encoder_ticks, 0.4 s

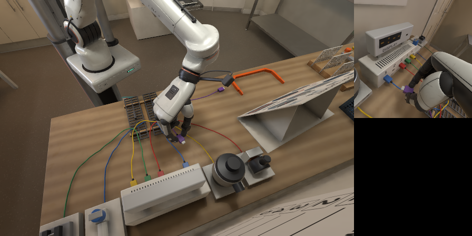R joints -10 30 88 -66 84 111, 701 -44 113, 25 -5 -97, -21 -98 0, 5, tips 21 47 176, 23 82 178, 9 64 89, -14 61 79, -31 59 72. Torso joints 506. Base. Camera 878 -240 604, -39 41 -82, 72 69 0
1934,2394,3048,1296,2998,3307,5,21,47,176,23,82,178,9,64,89,-14,61,79,-31,59,72,506,0,0,2048

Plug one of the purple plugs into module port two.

1996,2510,2927,1286,3080,3346,0,24,70,168,27,59,169,9,64,89,-14,62,79,-31,59,73,506,0,0,2048
